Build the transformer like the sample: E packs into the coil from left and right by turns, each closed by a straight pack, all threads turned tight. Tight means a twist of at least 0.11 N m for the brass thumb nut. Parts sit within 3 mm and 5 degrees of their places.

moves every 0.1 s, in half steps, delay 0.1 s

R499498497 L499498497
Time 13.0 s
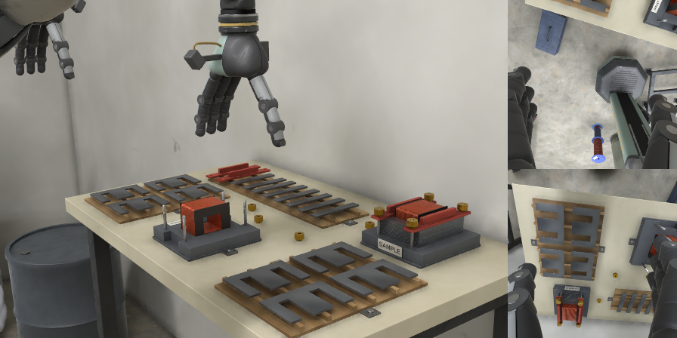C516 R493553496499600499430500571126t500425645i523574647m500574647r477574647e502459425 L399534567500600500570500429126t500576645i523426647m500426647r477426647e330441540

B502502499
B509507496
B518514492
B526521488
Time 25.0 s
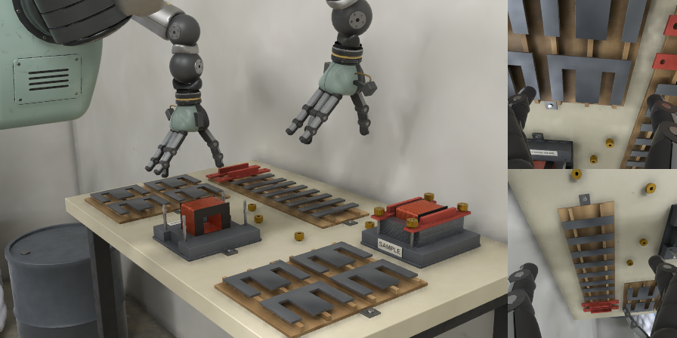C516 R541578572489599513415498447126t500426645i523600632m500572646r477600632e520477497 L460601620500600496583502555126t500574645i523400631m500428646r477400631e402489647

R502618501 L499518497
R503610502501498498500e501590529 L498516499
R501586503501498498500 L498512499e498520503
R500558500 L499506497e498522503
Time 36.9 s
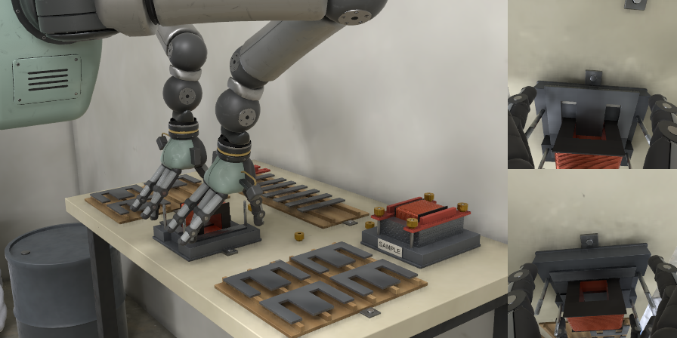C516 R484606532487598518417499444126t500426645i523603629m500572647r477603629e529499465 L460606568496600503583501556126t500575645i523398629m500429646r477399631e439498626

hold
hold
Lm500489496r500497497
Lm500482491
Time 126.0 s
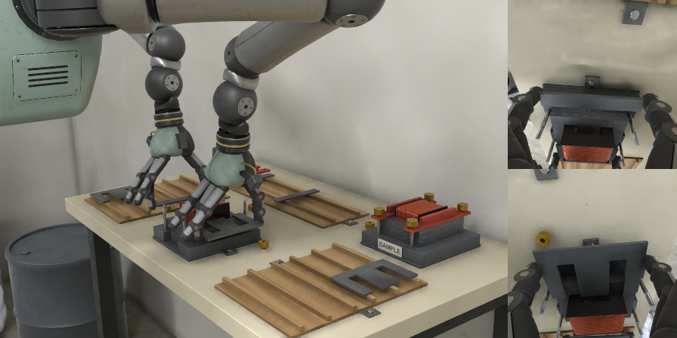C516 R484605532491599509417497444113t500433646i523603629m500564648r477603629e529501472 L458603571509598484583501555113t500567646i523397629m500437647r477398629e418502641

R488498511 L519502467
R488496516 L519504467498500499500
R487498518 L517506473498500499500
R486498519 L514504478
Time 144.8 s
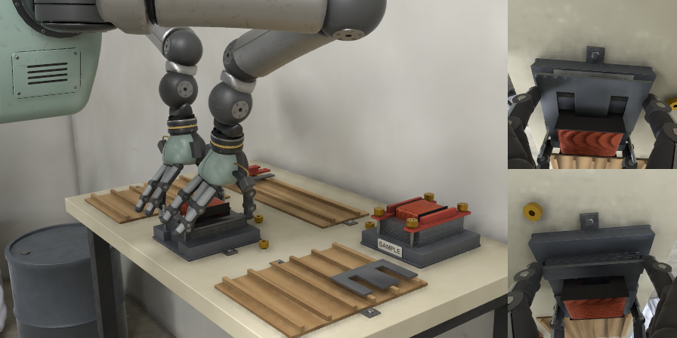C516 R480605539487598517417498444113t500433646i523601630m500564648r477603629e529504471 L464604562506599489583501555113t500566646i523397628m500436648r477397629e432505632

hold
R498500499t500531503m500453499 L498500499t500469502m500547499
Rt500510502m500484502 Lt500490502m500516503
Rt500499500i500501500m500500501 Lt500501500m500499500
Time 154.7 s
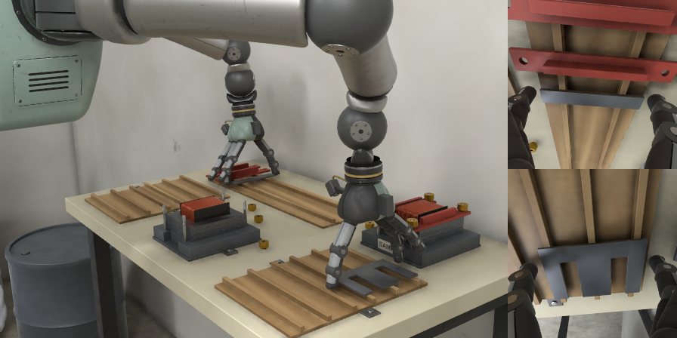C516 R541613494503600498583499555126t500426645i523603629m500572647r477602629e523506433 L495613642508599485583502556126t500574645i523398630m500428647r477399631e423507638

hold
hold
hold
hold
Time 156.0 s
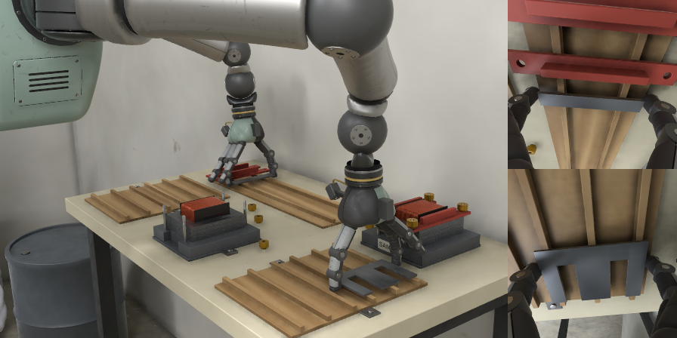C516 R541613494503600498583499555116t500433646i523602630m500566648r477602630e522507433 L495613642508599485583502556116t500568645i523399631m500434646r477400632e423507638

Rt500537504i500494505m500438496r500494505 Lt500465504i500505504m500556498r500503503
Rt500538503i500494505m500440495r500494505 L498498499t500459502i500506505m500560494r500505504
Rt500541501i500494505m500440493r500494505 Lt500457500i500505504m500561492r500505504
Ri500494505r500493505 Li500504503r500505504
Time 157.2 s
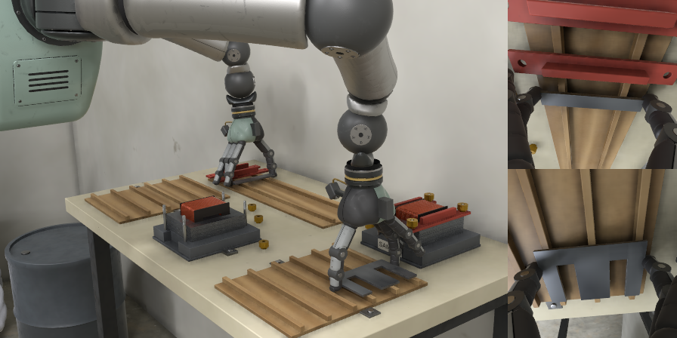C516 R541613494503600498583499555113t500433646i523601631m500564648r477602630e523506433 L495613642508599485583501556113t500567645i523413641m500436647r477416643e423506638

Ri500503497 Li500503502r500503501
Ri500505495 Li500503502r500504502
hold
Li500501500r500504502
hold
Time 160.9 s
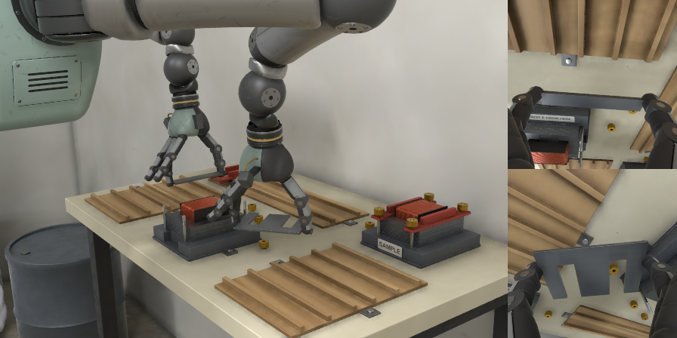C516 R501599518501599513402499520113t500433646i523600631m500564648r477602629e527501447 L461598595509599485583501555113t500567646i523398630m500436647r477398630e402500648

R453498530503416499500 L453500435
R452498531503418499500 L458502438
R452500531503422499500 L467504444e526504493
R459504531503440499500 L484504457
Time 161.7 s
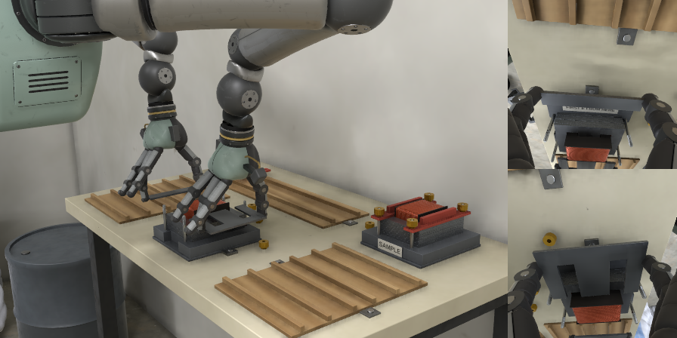C516 R486600529490599513416499445113t500433646i523600631m500564648r477602629e529502462 L453600578508599485583501555113t500567646i523398630m500436647r477398630e409502645

R497496498500500500500
hold
hold
R495506504498500499500 L506500490498500499500
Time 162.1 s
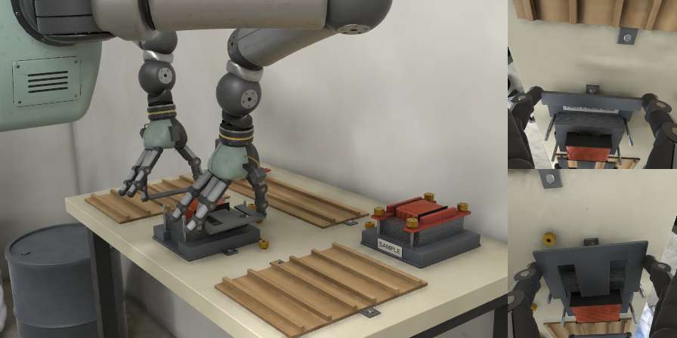C516 R486600529490599512416499445113t500433646i523600631m500564648r477602629e529502462 L453600578508599485583501555113t500567646i523398630m500436647r477398630e409502645

R492512509496498500500 L512502477
R490512512496498500500 L516502470498500499500
R490508512496500500500 L519502470497500498500
R491504511 L519502470
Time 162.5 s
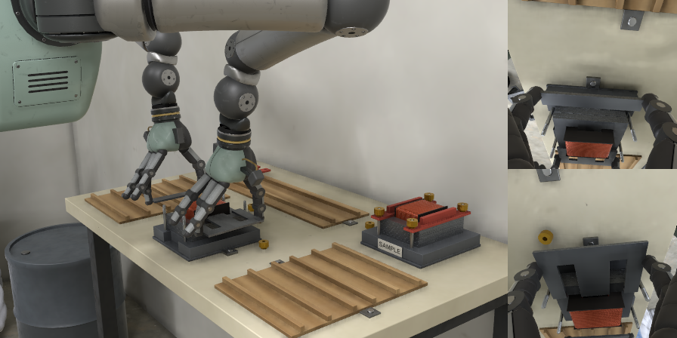C516 R485603532490599509417497444113t500433646i523600631m500564648r477602629e529504469 L457601572509598483583502555113t500567646i523398630m500436647r477398630e414504643

R491498511 L519504467498500496500
R489496510e498496518 L519504467498498496500
R487498513e498498522 L517502468
R487498518e496502526 L515502472497500498500
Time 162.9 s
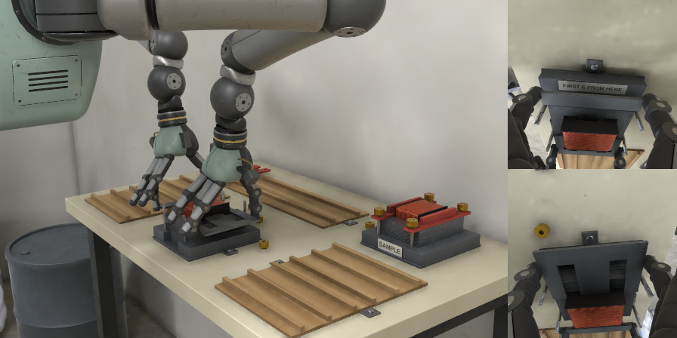C516 R483603534491599509417497445113t500433646i523600631m500564648r477602629e529503473 L461602565511598482583501556113t500567646i523398630m500436647r477398630e421506640

R484498518e497500527 L512506477
R485498516 L508506484
R488500511 L504506490
R492498509 L503500495
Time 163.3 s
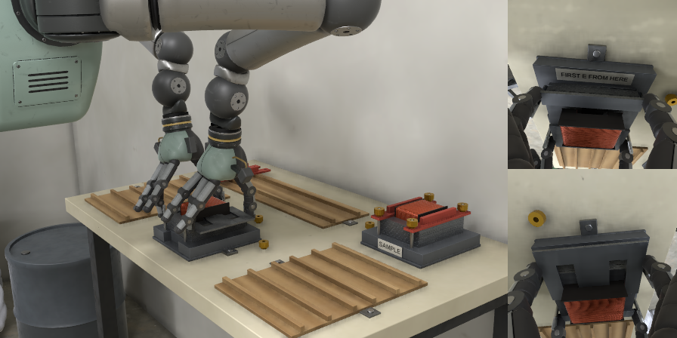C516 R480603538490599509417497445113t500433646i523600631m500564648r477602629e528503478 L464603562512597481583501556113t500567646i523398630m500436647r477398630e424508638

hold
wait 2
R498500499t500520503i500502498m500469502 Lt500479503m500532502
Rt500499500i500501500m500500501 Lt500501500m500500501
Rm500500501 Lm500499500
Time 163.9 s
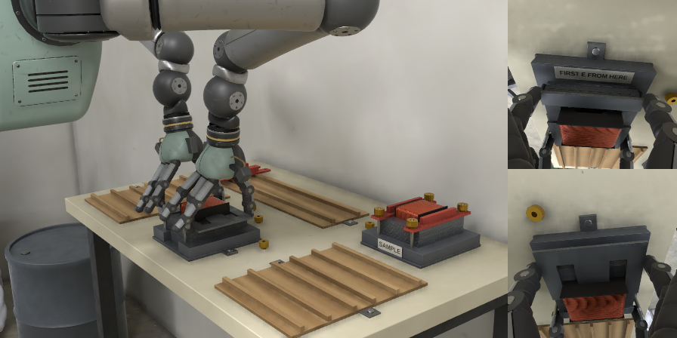C516 R480603539490599509417497445114t500433646i523600631m500564648r477602629e528504479 L464603562512597481583501556114t500567646i523398630m500436647r477398630e424508637

Rm500500501
Rt500500501i500499501m500499500 L498500499t500500501m500501500
Rt500499500i500498502m500499500 Lt500501500m500500501
Rt500497500m500502500 Lt500504500m500496501
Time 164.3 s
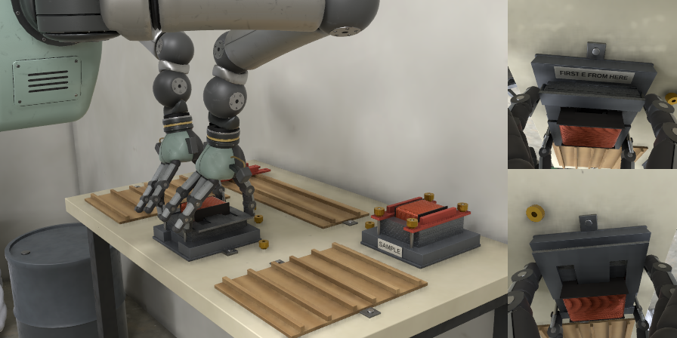C516 R480603539490599509417497445118t500430646i523600631m500567648r477602629e528504479 L464603562512597481583501556118t500570645i523398630m500433647r477398630e424508637

Rt500497500i500501500m500503501 Lt500506499m500494500
Lt500504499
Rt500498500i500502498m500501500 Lt500501500i500499499m500499499
R502498494i500502498m500501499 L497498501502500501500
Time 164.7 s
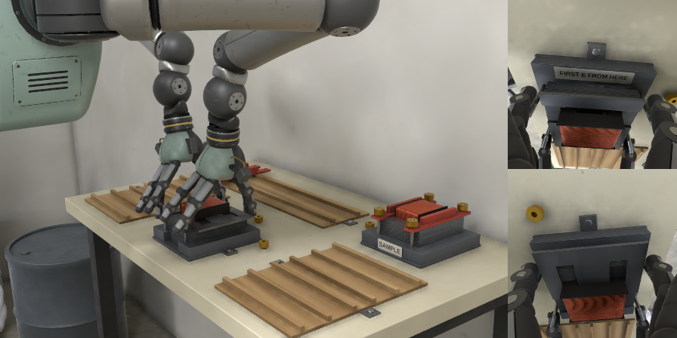C516 R480604539491599509417497445125t500427646i523600632m500570649r477602629e528504479 L464603562512597481583501556126t500574645i523398630m500428647r477398630e424508637

R508498484501500498500t500500499m500501498 L495498504504500500500
R514498474t500500499i500504497m500502498 L492496509508500503500
R517498468504500498500 L490496512508500505500
R518498471 L491496511508500505500i500498498
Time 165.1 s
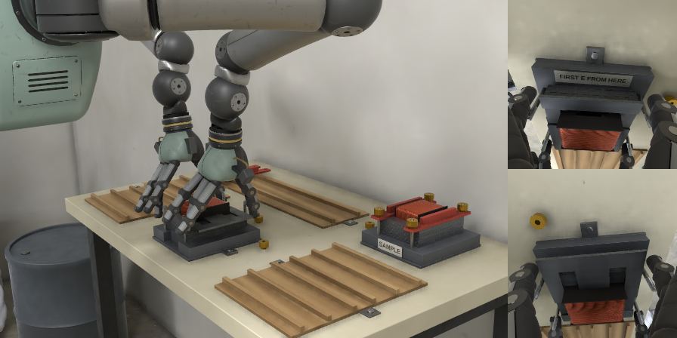C516 R483603535491599509417498444126t500427645i523601631m500571647r477602629e529503472 L463603563510598484583500556126t500574645i523399631m500428647r477398630e426506636

R514498474503500499500 L492496509507500504500
R509498482 L494498506
R504498490501500498500
hold
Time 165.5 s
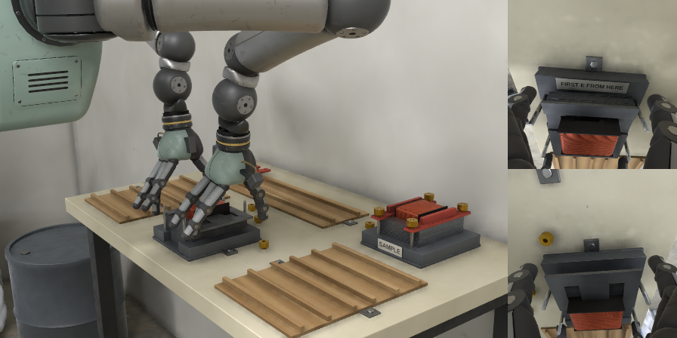C516 R486603530492599512417500445126t500426645i523603629m500572647r477602629e529503466 L462603565508599488583501556126t500574645i523399631m500428647r477398630e427505636

hold
hold
Rt500504500m500496500 Lt500497500i500498498m500503500
Rt500508500m500493500 Lt500493500m500507500
Rt500510500m500490500 Lt500490500m500510500
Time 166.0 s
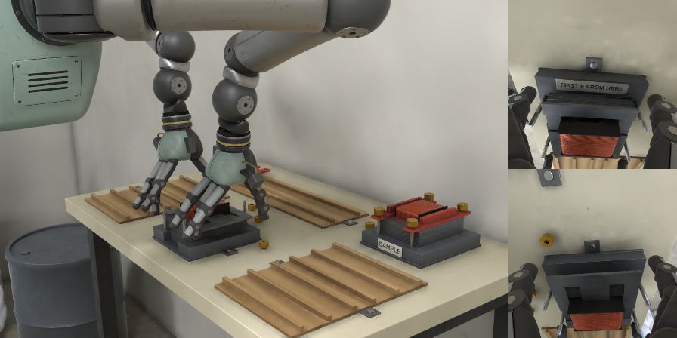C516 R486603530492599512417500445123t500428645i523603629m500569647r477602629e529503466 L462603565508599488583501556124t500572645i523399631m500430647r477398630e427505636

Rt500511500m500490500 Lt500489500m500510500
Rt500504501i500499501m500495501r500500501 Lt500491500m500504500
Rt500513503i500496504m500477502r500498502 Lm500504500
Rt500497500i500500499m500498500r500500501 Lt500497501i500499499m500513501r500501501
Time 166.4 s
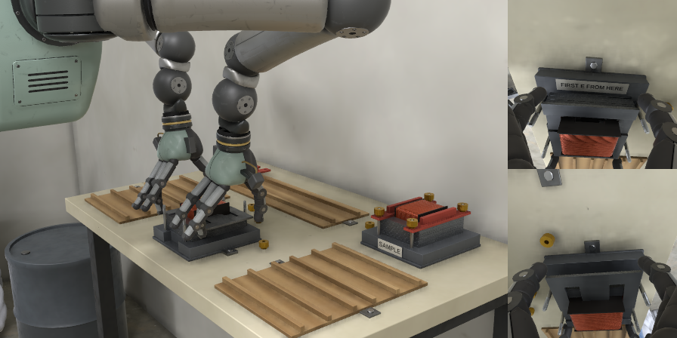C516 R486603530492599512417500445103t500438646i523602629m500559647r477603629e529503466 L462603565508599488583501556103t500561646i523400631m500440647r477398630e427505636

Rt500499499i500501499 Lt500505500i500498498m500501500r500500499
Rt500499498 Lt500502499m500499499
Rt500506500i500500501m500491500r500499501 Lt500498499m500498499
R495498504t500519501i500494505m500470498r500495504 Lt500486501i500499499m500520500r500499499
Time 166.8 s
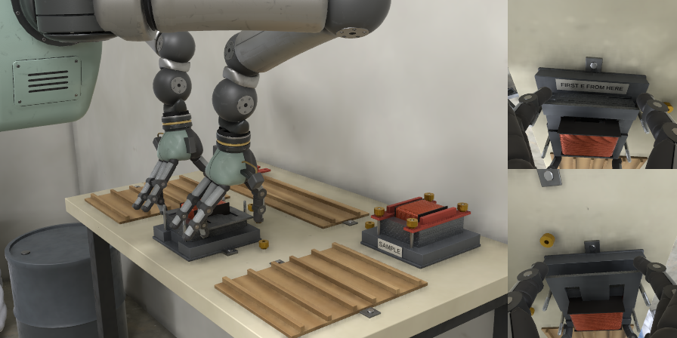C516 R486603530492599512417500445099t500439646i523603629m500556647r477602629e529503466 L462603565508599488583501556100t500562646i523400632m500444647r477401632e427505636

R490498512t500501499i500499500m500503499r500500499 Lt500497500i500496496m500499500
R486500519i500503497r500502499 Li500496496
R483500520 Lt500504499i500496496
R483498520t500495499m500509499 Li500497498
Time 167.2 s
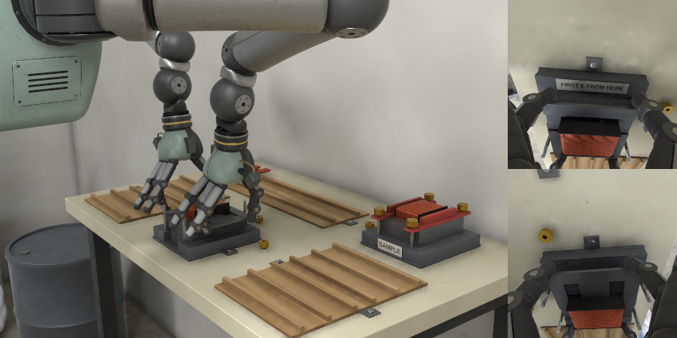C516 R484603533492599511417500445091t500444645i523599633m500552647r477602629e529504471 L462603565508599488583501556093t500557646i523401632m500446647r477402633e427505636

R486498519i500504496m500505499
R487498518i500504497 L500498496i500497497
R490498512 L505498489
R493498507i500502498 L507498485
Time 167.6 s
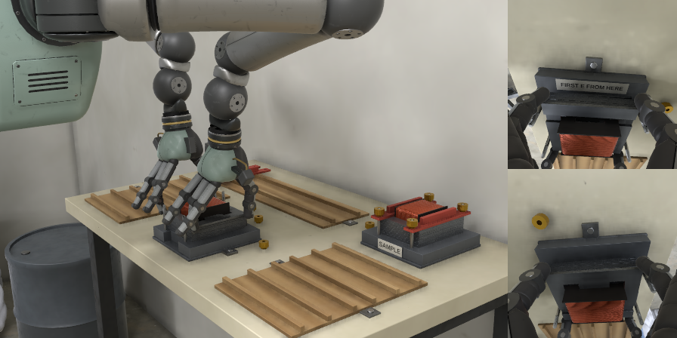C516 R481603537493599512417500445099t500441645i523602630m500558646r477603629e528504476 L462603565508599488583501556097t500558645i523398630m500443647r477402633e428505635

L507498488
Rm500499501 L505498492
Rt500501500
hold
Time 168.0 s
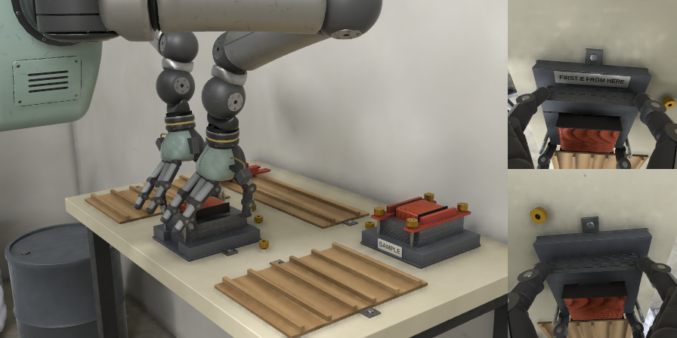C516 R481603538493599512417500445100t500441645i523603629m500558646r477603629e528504476 L464603563507599488583501556097t500558645i523397629m500443647r477402633e430506634

Rm500499500
Rm500499500
R502496494t500505501i500498502m500492501r500498502 L494496510
R507494485t500499500i500499500m500499500r500500501 L485490528
R513484475t500499500i500500499m500501500e504482467 L491488556503500499500
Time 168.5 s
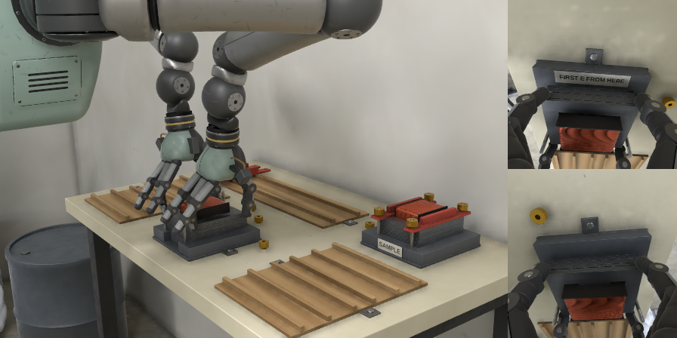C516 R481603537492599512417500445093t500443645i523602630m500554647r477602630e529504474 L463602564508599488583501556097t500558645i523397629m500443647r477402633e427505636

R517468468i500501499 L510490586
R524458461498500499500 L527494607503500502500
R531458451497500498500r500501499 L538498616e456480524
R537468441495500497500 L542498617503500502500e468478518
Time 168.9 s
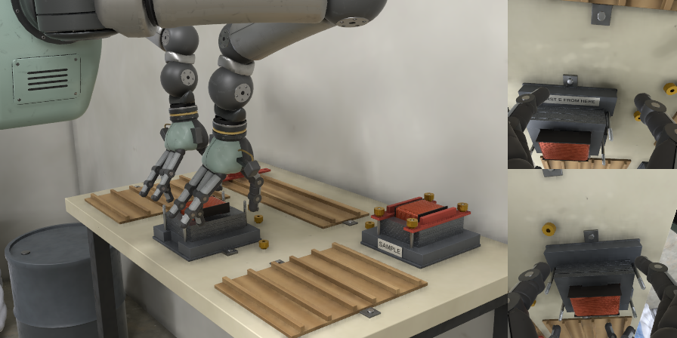C516 R486596529493599511417500445097t500441645i523603629m500556647r477601630e529497463 L466601584507599490583500556097t500558645i523397629m500443647r477402633e415501643

R544482433493500496500 L544498618503500502500
R547494428493500496500r500502498 L545498616503500502500
R545498429493500496500 L545498616503500502500
R545500429493500496500 L542498617504500500500
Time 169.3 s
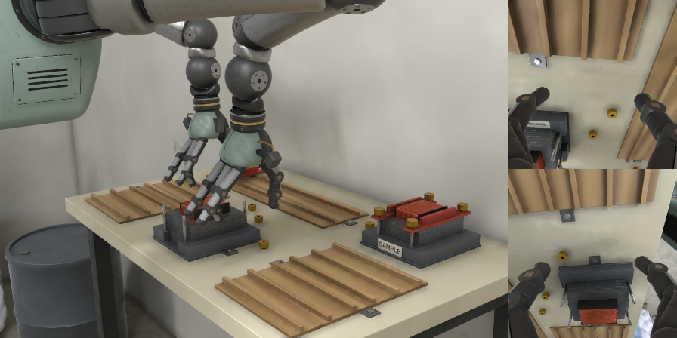C516 R496593515495600507417500445097t500442645i523603629m500556647r477601631e527495446 L476601610505600491583501555097t500558645i523397629m500443647r477402633e412498644

R546500430493500496500e479490435 L542498617504500500500
R544498433494500494500e477492438 L542498617504500500500
R540498440494500494500 L544498615504500500500
R531500451495500497500 L536502596504500500500
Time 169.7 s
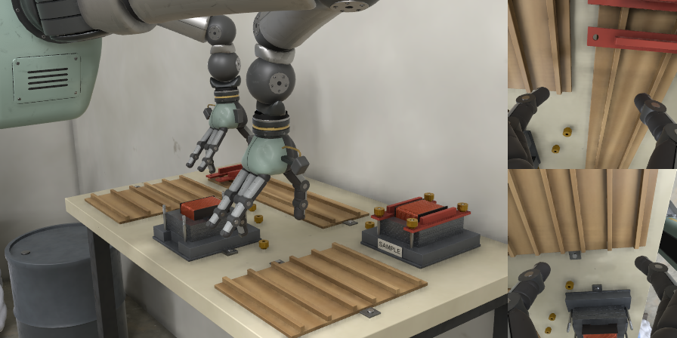C516 R506593500499600503417500444097t500442645i523603629m500556647r477601631e522494431 L486601635504600493583500555097t500558645i523397629m500443647r477402633e417498642

R521498466495500497500 L526504571504500500500
R510498480 L513504543
R503498492 L504500519
hold
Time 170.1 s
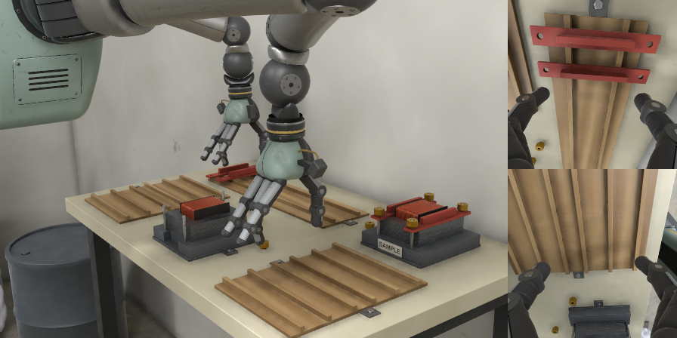C516 R510593494500600500417500444097t500442645i523603629m500556647r477601631e520495426 L491602649503600495584500555097t500558645i523397629m500443647r477402633e422499639

hold
L494510501
L491522504
L489528503
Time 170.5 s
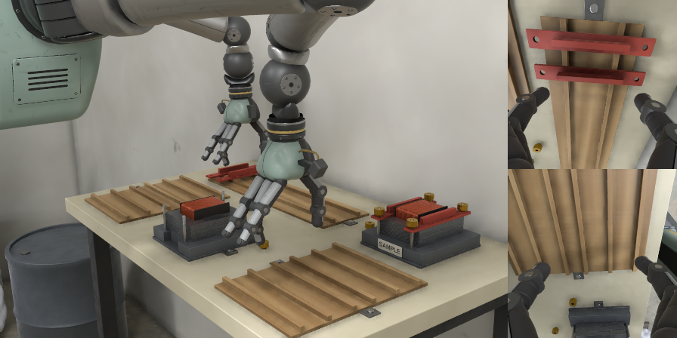C516 R510593493500600500417500444097t500442645i523603629m500556647r477601631e520495427 L491603649503600496584500555097t500558645i523397629m500443647r477402633e422500639

L492528502
L493522500
L496516500
L498508499
